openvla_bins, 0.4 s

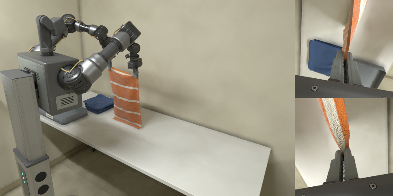R -80 -160 1527, 7 87 49, 56 -44 70, 4. L -291 -236 1652, 6 87 49, -56 44 -70, 4. Base. Camera 850, 4 -93 -36

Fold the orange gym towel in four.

111 153 112 123 127 131 0 111 153 112 123 127 132 14 128 128 128
